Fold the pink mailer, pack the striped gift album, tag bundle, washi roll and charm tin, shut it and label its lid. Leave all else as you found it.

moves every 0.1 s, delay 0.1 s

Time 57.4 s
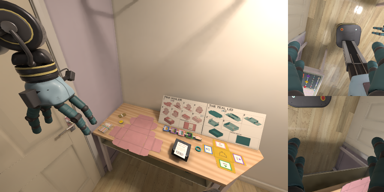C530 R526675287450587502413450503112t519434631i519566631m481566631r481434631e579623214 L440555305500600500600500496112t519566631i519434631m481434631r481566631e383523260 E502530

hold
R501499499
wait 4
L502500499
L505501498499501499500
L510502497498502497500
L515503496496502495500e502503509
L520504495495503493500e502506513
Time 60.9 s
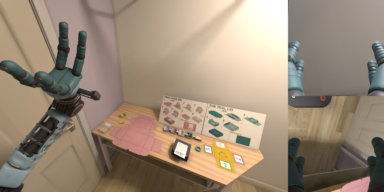C530 R527675287450587502413450503112t519434631i519566631m481566631r481434631e580623214 L453508308541414469505468595112t519566631i519434631m481434631r481566631e393600276 E502530

L518551566452457517500e503531459
L519565554458459528500e503526460
L520582545461465537500e505524461
L521602536461474543500e507522461
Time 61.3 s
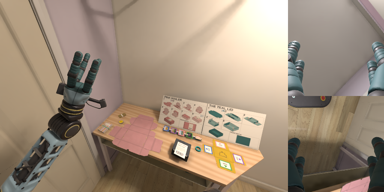C530 R526675287450587502414450503112t519434631i519566631m481566631r481434631e579623214 L457520332546419536462519591112t519566631i519434631m481434631r481566631e394610263 E502530

L523624527459485546500e510522460
R500499499 L523643516455496545500e513521459
L520659502450504541500e515519458
L514668485446509535500e517517458
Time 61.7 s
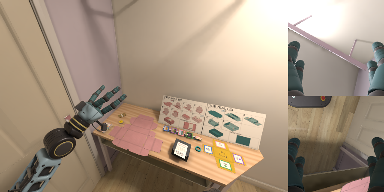C530 R526675287450587502413450503112t519434631i519566631m481566631r481434631e579623214 L463556344560468573432528568112t519566631i519434631m481434631r481566631e396617251 E502530

L506671469443511529500e518515457
L497666453442510524500e518512458
L488656441442508520500e518509460
R500500499 L480642430443504517500e517506462
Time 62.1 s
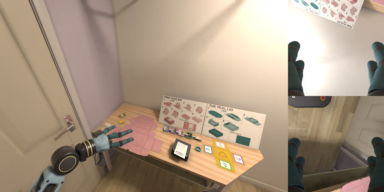C530 R526675287450587502413450503112t519434631i519566631m481566631r481434631e579623214 L467610338567531567427540555112t519566631i519434631m481434631r481566631e402622237 E502530

L475625424446501515500e516503465
L473607421450499514500e515501468
L474588423454498512500e514500473
L476570429460498511500e512499478
